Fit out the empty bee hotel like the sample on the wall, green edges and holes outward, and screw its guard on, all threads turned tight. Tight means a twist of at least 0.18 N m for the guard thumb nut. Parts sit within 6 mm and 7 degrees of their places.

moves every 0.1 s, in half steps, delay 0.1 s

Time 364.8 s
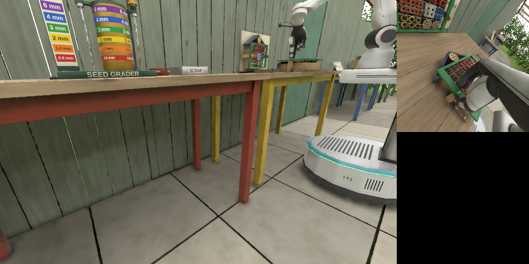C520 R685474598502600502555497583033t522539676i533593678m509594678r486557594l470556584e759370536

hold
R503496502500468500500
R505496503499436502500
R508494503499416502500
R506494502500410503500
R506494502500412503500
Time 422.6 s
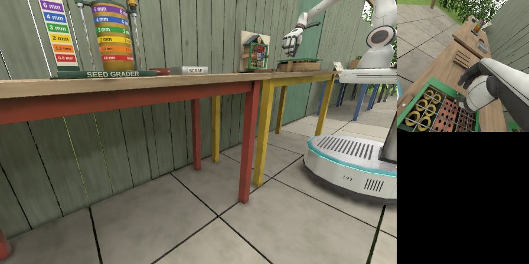C520 R684470598496600497417495445033t521539676i534594678m509594678r486557593l470555585e768370545

hold
R501512506498500499500
R500522510
R500518510
hold
hold
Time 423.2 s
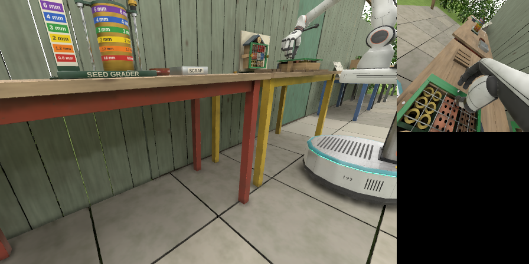C520 R684473600497600496417495445033t521539676i534594678m509594678r486557593l470555585e767371548

hold
R502498497502460501500
R502498497503420500500
R500500497501408498500
R500500497500414497500
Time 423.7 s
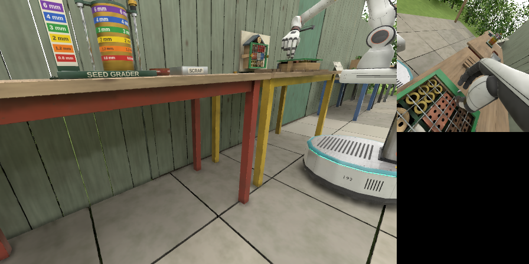C520 R684473599497600498444496418033t521539676i534594678m509594678r486557593l470555585e762373553

R500500497497446498500
hold
hold
hold
Rt500502500i500496500m500497500
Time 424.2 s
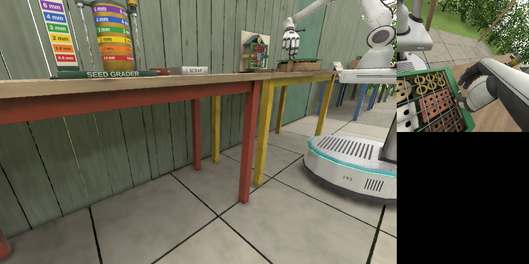C520 R684473599498600496473495404033t521539676i534594678m509594678r486557593l470555585e753378561

Rt500504500i500494500m500495500
Ri500494500m500495500
Rt500504500i500494500m500495500
Rt500503500i500494500m500495500
R501500498t500503500i500494499m500495500
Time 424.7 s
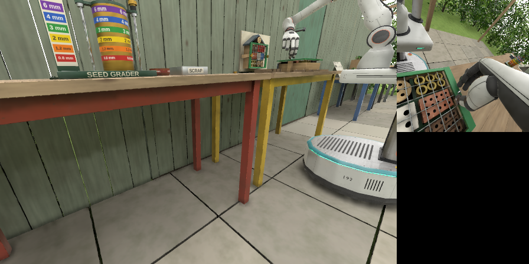C520 R684473599499600495473495404021t521544676i534586678m509587678r486557593l470555585e753378561

Rt500504500i500493499m500495500
Rt500504500i500494500m500495500
Rt500504500m500495500
Rt500504500i500495500m500495500
Rt500504500i500495500m500495500
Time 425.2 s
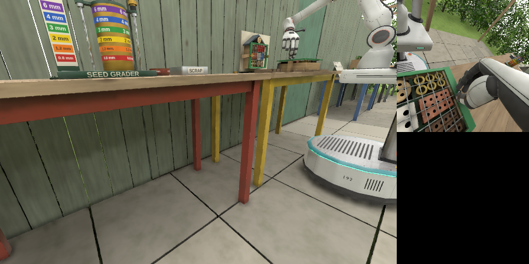C520 R684473599499600495473495404008t521549676i534577678m509579678r486557593l470555585e753378561

Rt500504500m500495500
Rt500504500m500496500
Rt500504500
R503498500502506501500t500504500
R504498498502538501500t500504500
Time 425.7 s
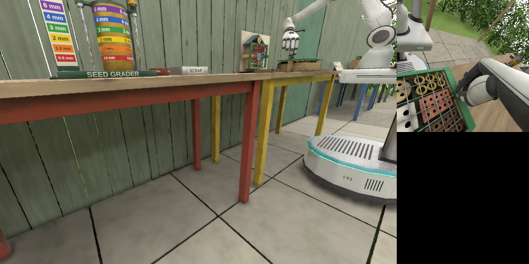C520 R684473599498600496472495404000t522556676i534573678m509573678r486557593l470555585e753378561

R503498495500572500500t500501499i499499499m500499499
R503498495500590500500t500506497i499495498m500496498r500501498l500500498
R503498495502590501500t501513495i498492497m499493496r500500496l501500496
R503496495502556504500t502518494i498491497m499492496r500500496
R502496497r500500496l501501496
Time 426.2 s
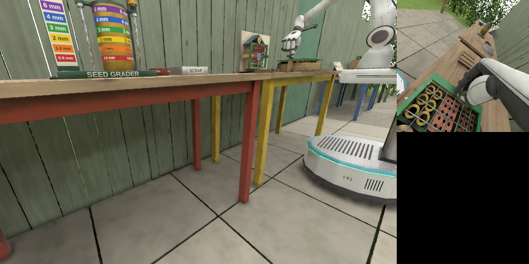C520 R684474598498600497419497441000t521558675i533570677m508568675r486557591l470556582e765371550

R501498498502502501500t502515495r500500496l501501496
Rt502510497i498495498m500499500r500500496
Rt501505499i499498499m501501501r499501496l500501497
Rt500503499m501502501r499502498
Rm500501501r499502500l500501500
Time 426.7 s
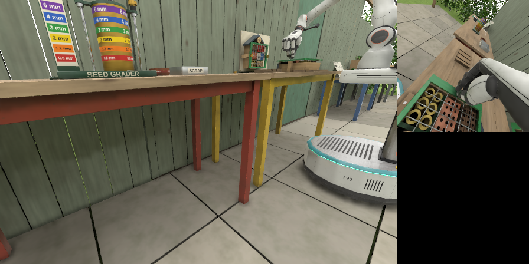C520 R684473598497600498417497444000t521558676i534571678m509568676r486557585l470557577e767370546

Rt501504499l500500501
R501492498r500501500
R500486500r500501498l500500499
R500482500t501503499i499498500
R501484498t501502499i499500500m500501500
R501490498m500501500r500500501l501500500
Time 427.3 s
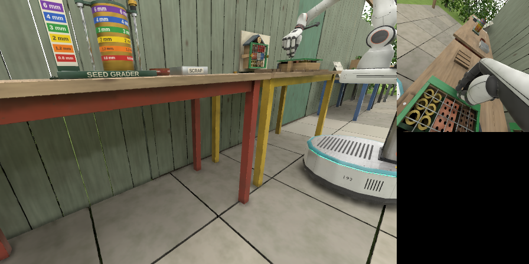C520 R684471598497600498417497444000t521558676i534572678m508570677r486559583l469558576e768370546

Rt500502499i500500499m500501500l501500501
R502498501t500501500r500500502l501499502
Rr500500502
Ri500499500r500499502l501499502
Rm500501500
Rt500499500i500501500m501503500r500500502
Rt500492500i501508500m501510501r500500503l500500502
